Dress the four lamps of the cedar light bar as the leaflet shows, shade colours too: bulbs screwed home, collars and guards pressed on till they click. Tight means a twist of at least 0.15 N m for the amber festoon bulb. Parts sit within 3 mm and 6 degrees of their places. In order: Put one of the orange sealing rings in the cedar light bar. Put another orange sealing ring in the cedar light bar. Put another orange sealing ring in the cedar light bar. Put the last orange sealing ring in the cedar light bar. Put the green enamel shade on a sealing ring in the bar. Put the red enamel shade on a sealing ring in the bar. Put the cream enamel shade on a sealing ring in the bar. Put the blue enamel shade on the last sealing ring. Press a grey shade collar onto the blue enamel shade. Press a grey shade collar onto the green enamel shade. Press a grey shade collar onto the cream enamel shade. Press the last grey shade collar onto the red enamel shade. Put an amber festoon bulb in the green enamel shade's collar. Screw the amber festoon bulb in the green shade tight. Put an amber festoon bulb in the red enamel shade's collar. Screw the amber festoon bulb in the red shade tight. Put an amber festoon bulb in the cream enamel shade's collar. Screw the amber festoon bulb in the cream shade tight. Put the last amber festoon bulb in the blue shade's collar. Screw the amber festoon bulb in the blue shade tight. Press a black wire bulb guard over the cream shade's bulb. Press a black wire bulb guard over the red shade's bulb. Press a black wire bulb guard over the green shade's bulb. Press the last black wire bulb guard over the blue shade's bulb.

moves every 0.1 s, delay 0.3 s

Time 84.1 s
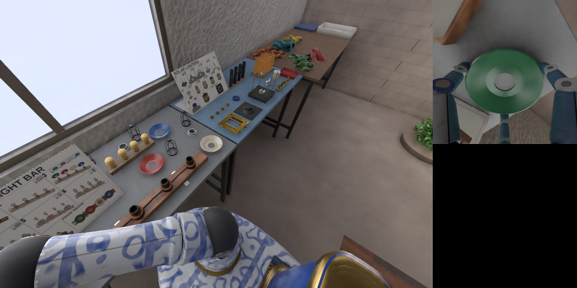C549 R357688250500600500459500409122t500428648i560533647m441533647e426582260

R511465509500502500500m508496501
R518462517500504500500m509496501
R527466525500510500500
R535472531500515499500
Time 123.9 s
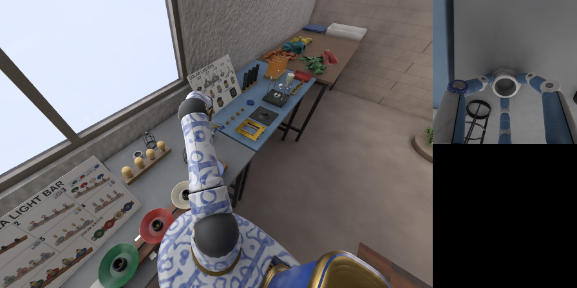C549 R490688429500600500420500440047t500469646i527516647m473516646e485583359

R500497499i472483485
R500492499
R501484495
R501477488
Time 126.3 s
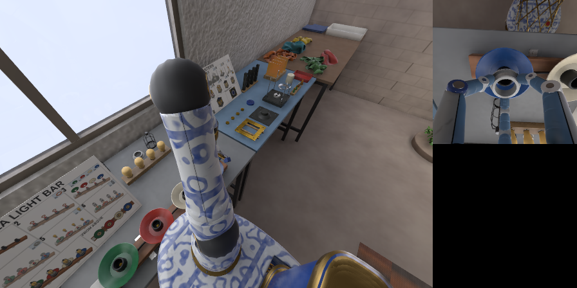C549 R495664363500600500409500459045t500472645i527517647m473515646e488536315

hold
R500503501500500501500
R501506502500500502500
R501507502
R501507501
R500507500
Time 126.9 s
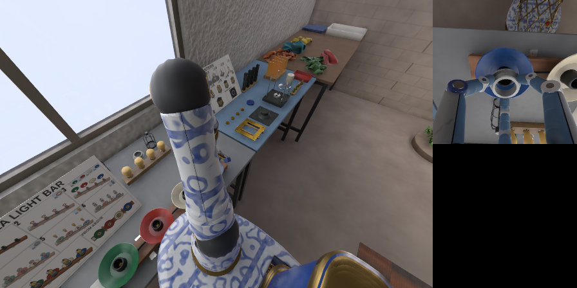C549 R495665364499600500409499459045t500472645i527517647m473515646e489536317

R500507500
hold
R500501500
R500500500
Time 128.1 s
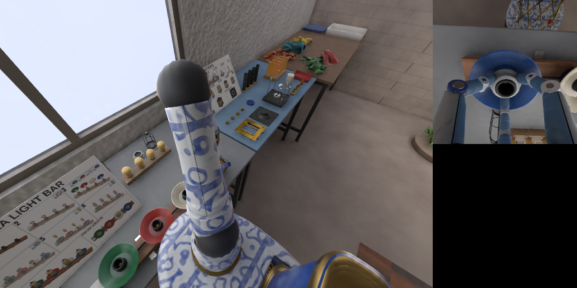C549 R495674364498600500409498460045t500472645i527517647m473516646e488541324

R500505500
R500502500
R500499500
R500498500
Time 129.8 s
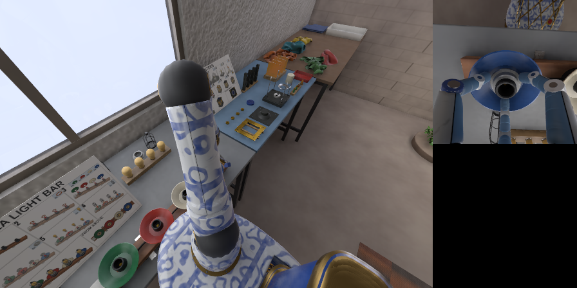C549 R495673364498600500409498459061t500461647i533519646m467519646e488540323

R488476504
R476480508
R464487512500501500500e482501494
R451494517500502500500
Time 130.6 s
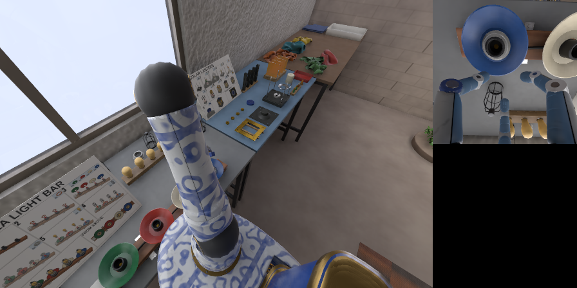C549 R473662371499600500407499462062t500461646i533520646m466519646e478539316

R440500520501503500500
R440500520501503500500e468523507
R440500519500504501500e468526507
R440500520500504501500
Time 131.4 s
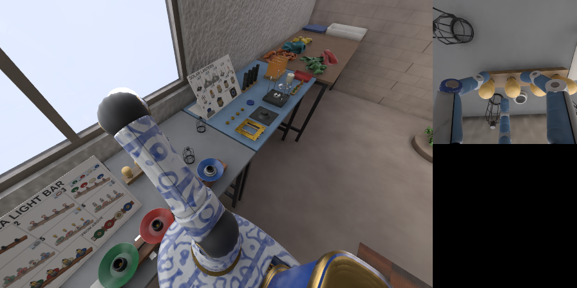C549 R422662388501600500404501472062t500461646i533520646m466519646e452559324

R458520515501501501500
R469528512
R478532509
R487528506
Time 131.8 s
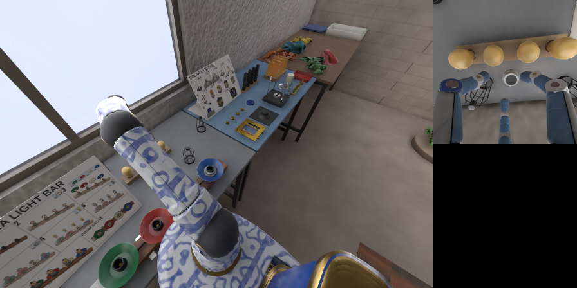C549 R400666395501600500403501475062t500461646i533520646m466519646e443578331

R494521504
R498512502
R500506501
hold
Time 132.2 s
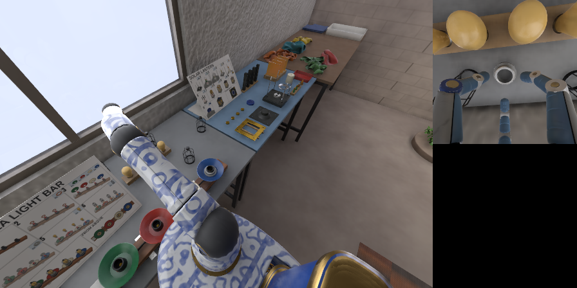C549 R394678397501600500403501475062t500461646i533520646m466519646e440591335

hold
hold
R500504501t500498500i502501500m498501500
R501509501499501500500
R501513501
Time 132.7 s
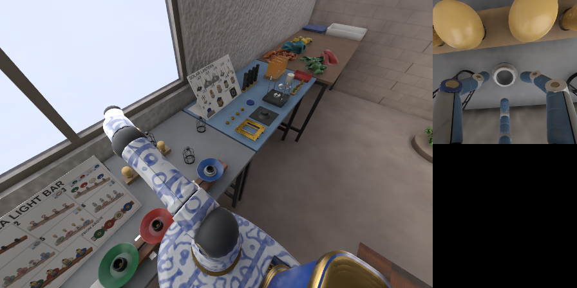C549 R393679397500600501403500475062t500461646i533520646m466519646e440592335

R501516500
R500515500
R500513500
R500508500
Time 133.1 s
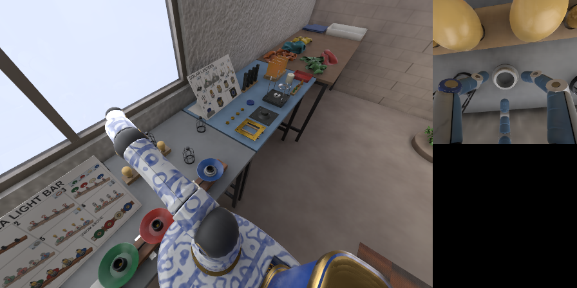C549 R394684398500600500403500476065t500459646i535521646m465520646e440596337

hold
hold
hold
Rt500505500i496497500m505498500
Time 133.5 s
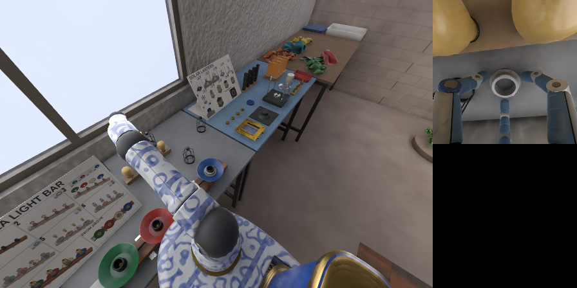C549 R394688398500600500403500476065t500459646i535521646m465520646e440598337

Rt500511500i491494500m510495500
Rt500512500i490494500m510494500
Rt500510500i490494500m509494500
Rt500505498i494496498m507496498
Rt500512495i485491493m516491493
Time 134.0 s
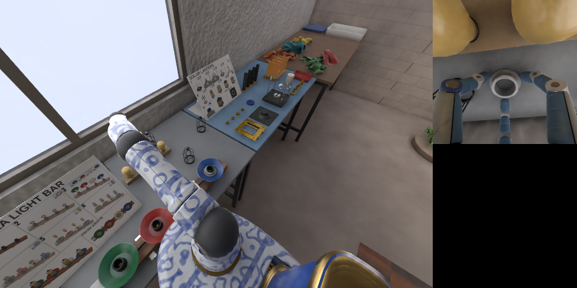C549 R394688398500600500403500476053t500466646i530517646m470517646e440598337

Rt500520491i475486487m525485487
Rt500521491i473486486m526485486
R500497500t500519492
R500492500
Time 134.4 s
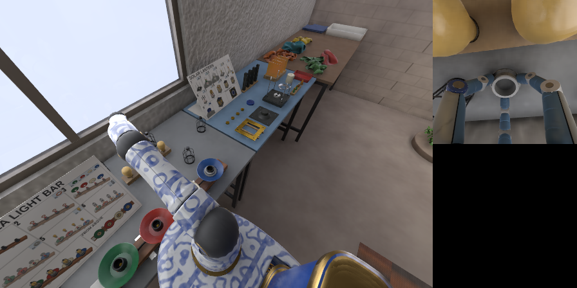C549 R394688398500600500403500476046t500470646i527515646m473516647e440598337

R501483498
R503473496
R506462490e501464485
R510453483500499500500e502453478
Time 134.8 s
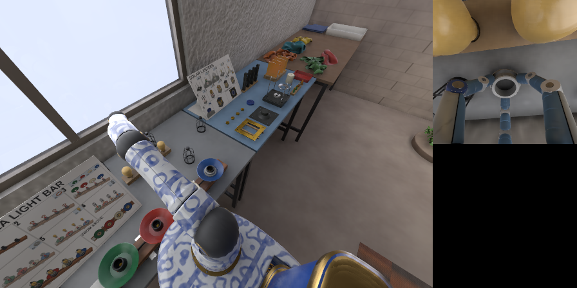C549 R394686398500600500403500476044t500471645i527515646m474516646e440595336

R515453475
R519459467
R522469459499499499500
R525478450499498499500
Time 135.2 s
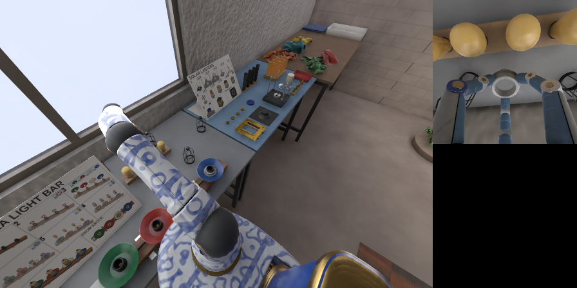C549 R397669392499600500403499475044t500471645i527515646m474516646e442575328

R526483445
R525485442499498499500
R522487441499497499500
R520487440e525469462
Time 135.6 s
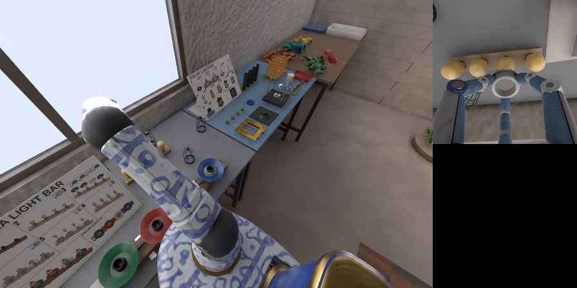C549 R407657374499600500404499473043t500471645i526515646m474516646e450554312

R518490439499498499500e526474464
R516495438499497499500
R514500438i474488487m524484487
R512505437499498499500
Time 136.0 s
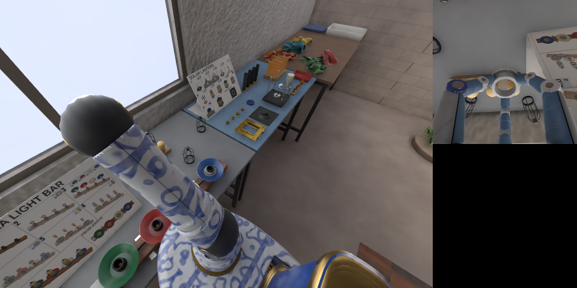C549 R416652349499600501405499470043t500471645i526515646m474516646e461540296

R509508436499497499500
R507508437
R505508438499498500500
R503507440499498500500
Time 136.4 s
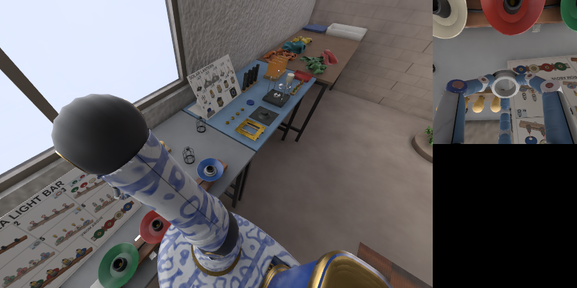C549 R422652322499600501406499467043t500471645i525515645m474515646e472533286

R501507442499498500500
R498507444499498500500i476486487
R498508448
R497509454499499500500
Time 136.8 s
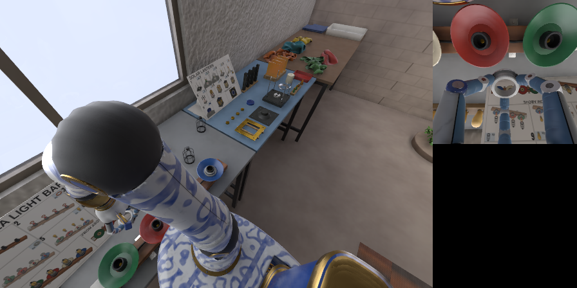C549 R424655296499600501407500464043t500471645i525516645m474515646e476532279

R497512464
R497514478
R498512489e489505491
R500507496e494503494
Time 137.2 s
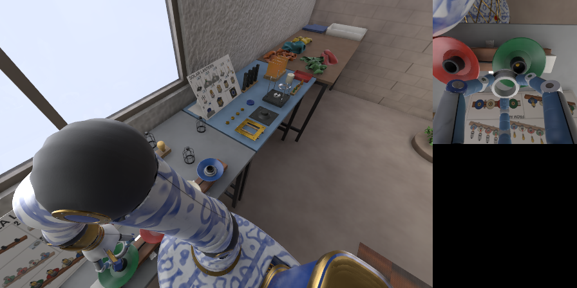C549 R423659275500600501407500462043t500471645i525516645m474515646e474533273

R500503499i476485488m526486487
hold
hold
hold
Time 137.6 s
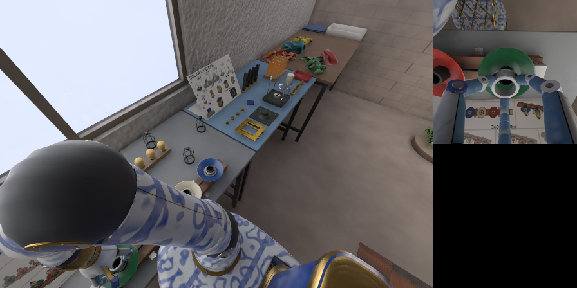C549 R423664271500600501407500462043t500471645i525516645m474515646e470535270

hold
hold
R499503499
R497506499500500501500
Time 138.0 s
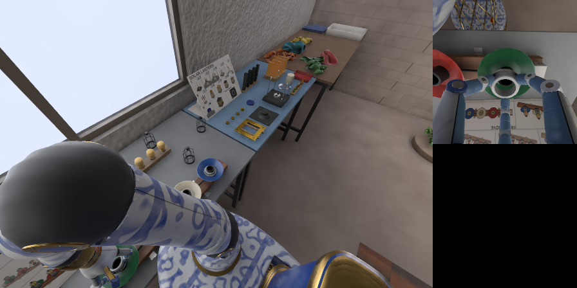C549 R423664271499600500407500462043t500471645i526514645m474516646e470535270

R497507499
R499507500i475487488m524484487
R501507500
R500507500
R500505500
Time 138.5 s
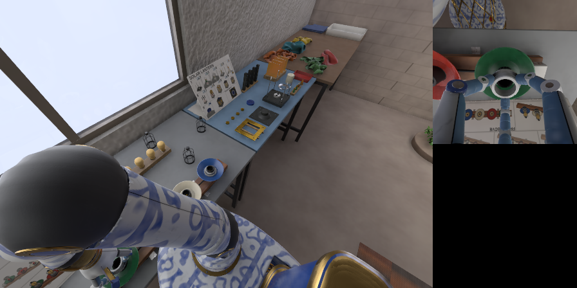C549 R422666271499600501407499462043t500471645i526514645m474516646e468536270

hold
hold
hold
R500509500
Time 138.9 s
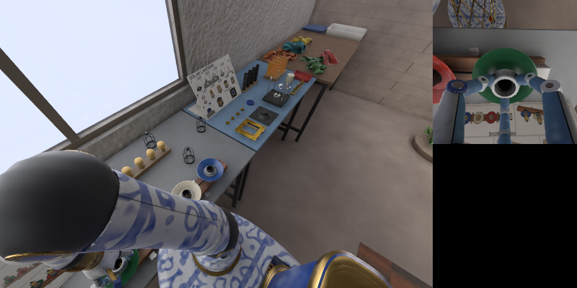C549 R422669271499600501407499462043t500471645i525515645m474515646e466537269

R500518500
R500518500
R500513500
R500510500
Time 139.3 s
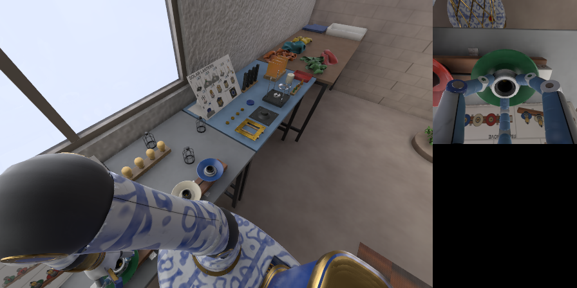C549 R422673271499600501407499462043t500471645i525515645m474515646e462539269

R500509500
R500506500
R500502500
R500500500
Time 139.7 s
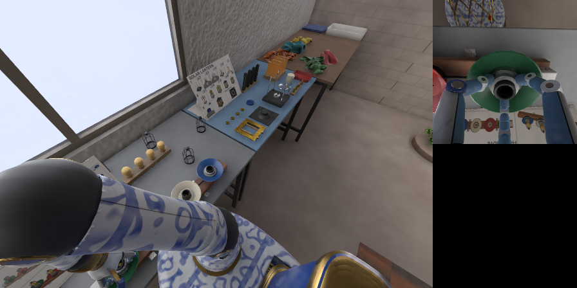C549 R421674271498600500407498462043t500470645i525514645m473514645e460540269

R500498500
hold
R500498500
hold
hold
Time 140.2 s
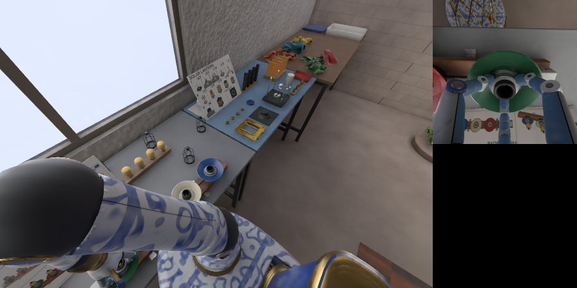C549 R422674271499600500407499462043t500470645i525515645m473514646e461539269

R500499500t500510497i488493495m514493495
Rt500501500i499500500m501500500
Rt500499500i501500500m499500500
R500499500t500499500i501501500m499501500
R500498500t500498500i501501500m499501500
R500496500t500498500i502501500m498501500
R500493500t500495500i505503500m496502500
R500490500t500495500m496503500
R500483500i504502500
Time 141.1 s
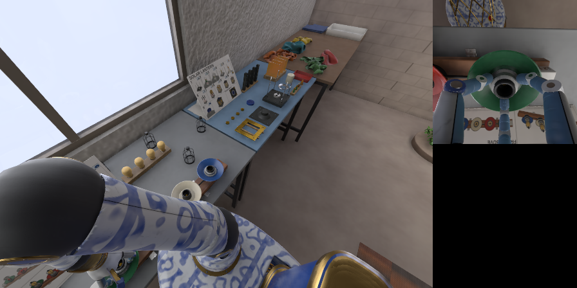C549 R422673271499600500407499462050t500467646i527516646m471516646e462539269

R501478500500500499500i503501501
R500481501
R500488500t500499501
R500494500
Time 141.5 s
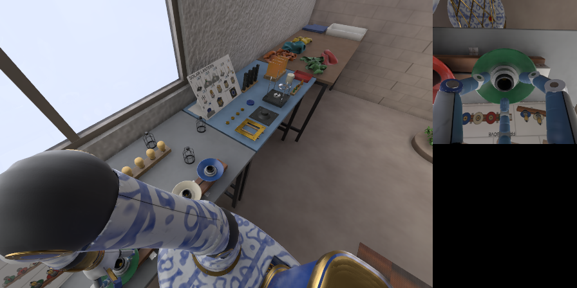C549 R422666271499600500407499462059t500462646i532519646m467519646e468536270

hold
hold
hold
B500502500
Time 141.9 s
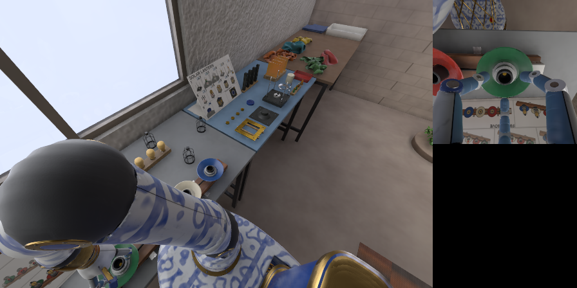C549 R422663271499600500407500462061t500461647i533519647m467519646e471535271

B501508500
B501516500
B501524500
B502531500
B503537500
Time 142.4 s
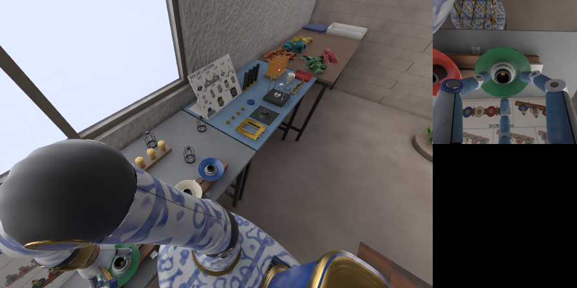C550 R422663270499600500407499462061t500461647i533519647m467519646e471535270

B503541500
B502545500
B502547499
B503547499
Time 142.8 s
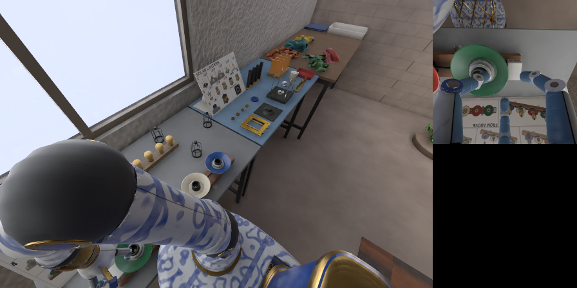C549 R422663271499600500407500462061t500461647i533519647m467519646e471535271

B503545500
B502542500
B502537500
B502531500
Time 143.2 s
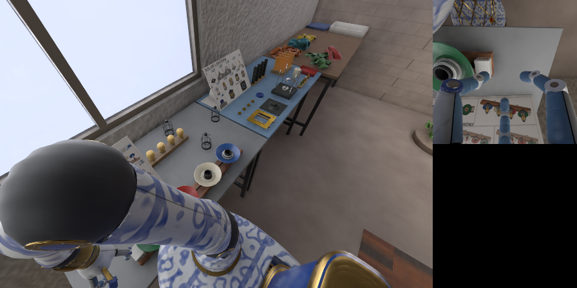C549 R422663271499600500407500462061t500461647i533519647m467519646e471535271

B502524500
B501516500
B500508500
hold
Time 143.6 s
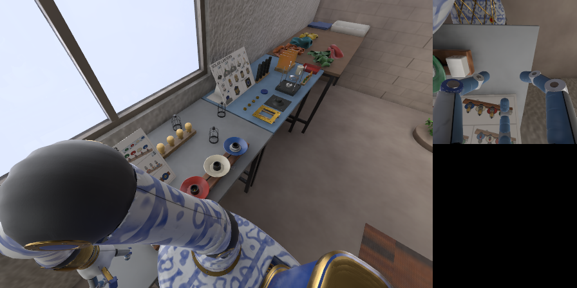C549 R422663271499600501407500462061t500461647i533519647m467519646e471535271

hold
hold
hold
R498497504
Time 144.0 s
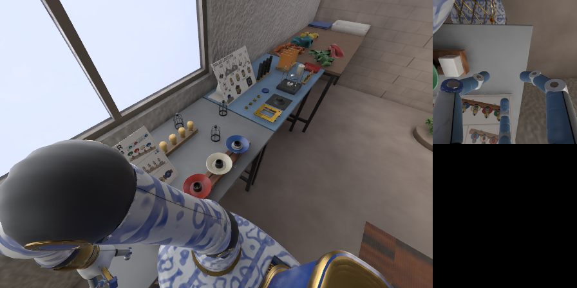C549 R422663271499600500407500462061t500461647i533519647m467519646e471535271

R496492508
R492485515
R487479522
R482472532
R479466538
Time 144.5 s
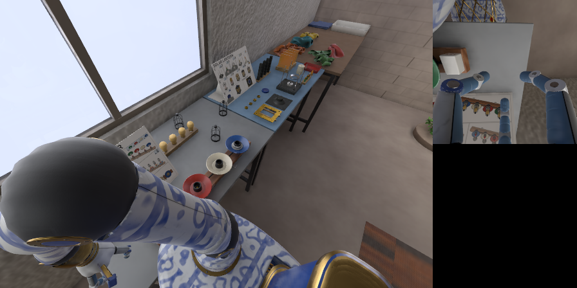C549 R421661273499600500407500462061t500461647i533519647m467519646e472534273

R477462541
R476460543
R475460544
R475460544501500500500
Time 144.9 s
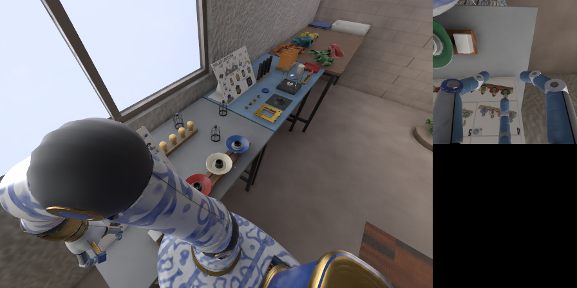C549 R412648287499600500407499462061t500461647i533519647m467519646e475532278

R476461544
R475461544
R474465545
R472471547501500500500e469516512
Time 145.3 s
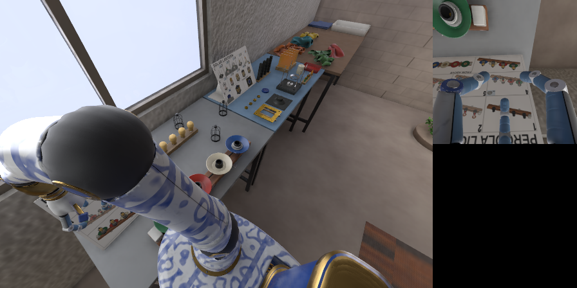C549 R402631305499600500407499462061t500461647i533519647m467519646e472534283

R470482551e462522516
R469494553501500500500
R470506552
R471516549
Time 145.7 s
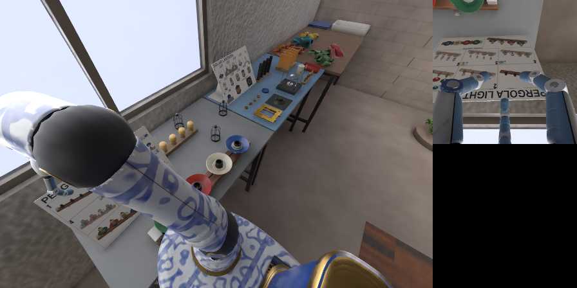C549 R390616325499600500407499462061t500461647i533519647m467519646e459540288

R474530544
R477543539
R478550536
R479552533
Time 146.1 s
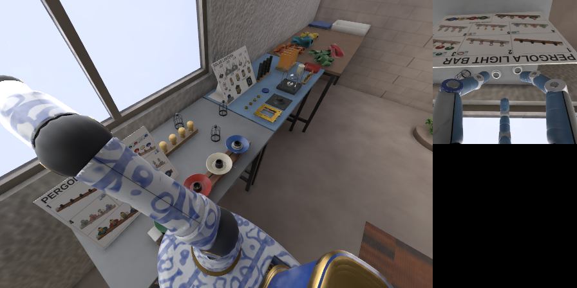C549 R378620347500600500407500462061t500461647i533519647m467519646e443555302

R482556529
R485559523
R488561518501500501500
R491561513
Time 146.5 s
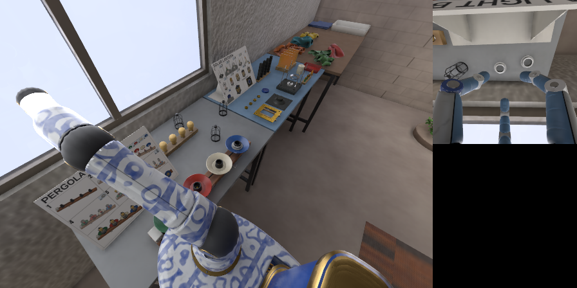C549 R369640361500600500407500462061t500461647i533519647m467519646e434575315

R493555510
R495546507
R496534504
R497523502
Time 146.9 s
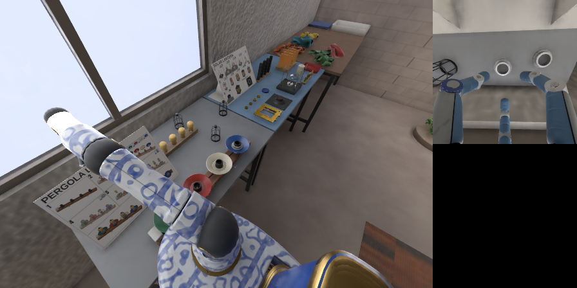C549 R365665369500600500407500462061t500461647i533519647m467519646e430594322

R498513501
R500507500
R500502500
hold
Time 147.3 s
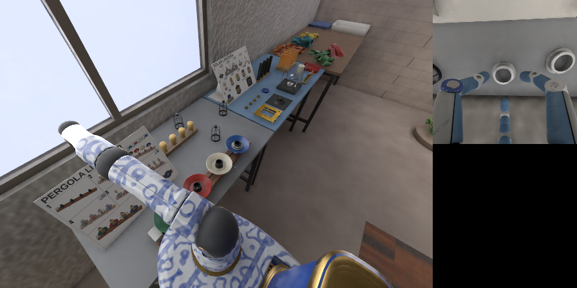C549 R364678371500600501407500462061t500461647i533519647m467519646e430603324

hold
hold
R501504501t500498500i502502500m498502500
R502509502
R501513502
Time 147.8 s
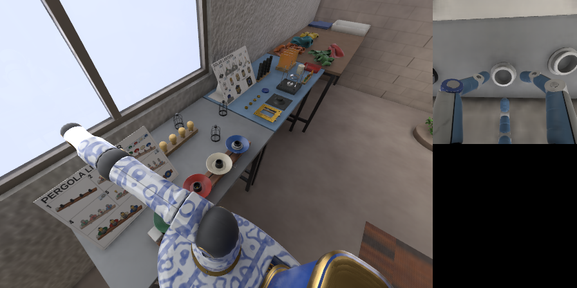C549 R364679371499600501407500462061t500461647i533519647m467519646e430603324

R501515501
R500515500
R500513500
R500508500
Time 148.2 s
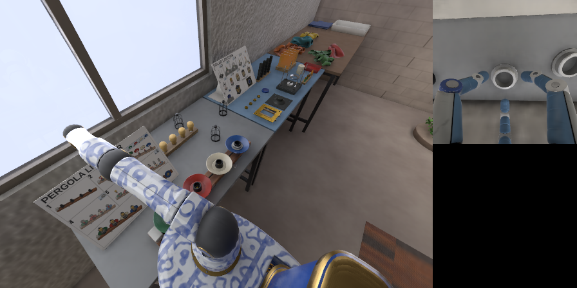C549 R364684371499600501407500462065t500459647i535521647m465521646e430606324

hold
hold
Rt500504500i498498500m502499500
Rt500509500i493495500m507496500
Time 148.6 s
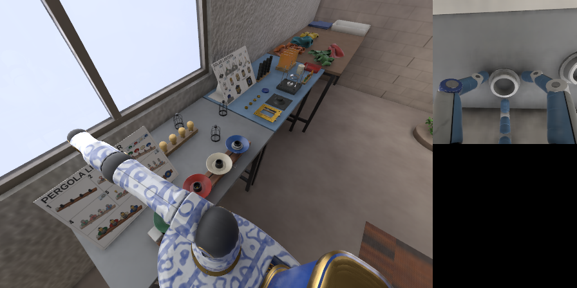C549 R364688371499600501407500463066t500459647i535521647m465521646e430609325

Rt500513500i490494500m510494500
Rt500511500i490494500m510494500
Rt500506500i495498500m505497501
Rt500504499i495498499m504498499
Rt500513495i485491494m514491494
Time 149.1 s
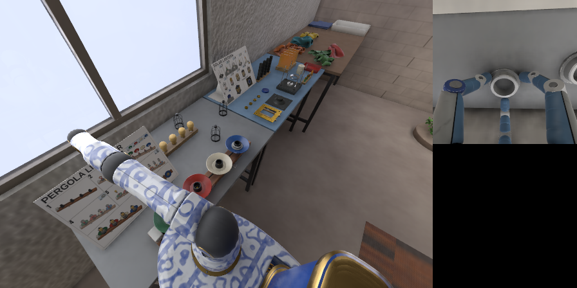C549 R364688371499600501407500463049t500469647i529516647m472517646e430608325

Rt500520491i475485488m524486488
Rt500523490i472483485m527484486
R500495500t500521490i471483484
R501489500
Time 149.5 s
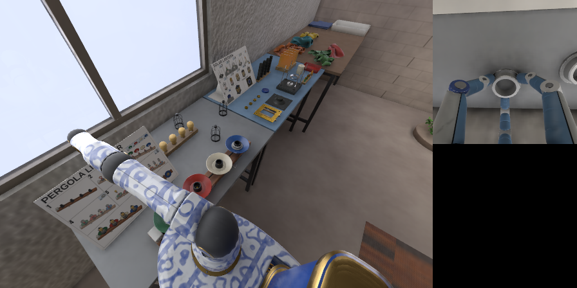C549 R364688371499600501407500462045t500472647i527516647m473516647e430608325

R501478500
R502468500t500520491m526485486
R505456500
R508447500
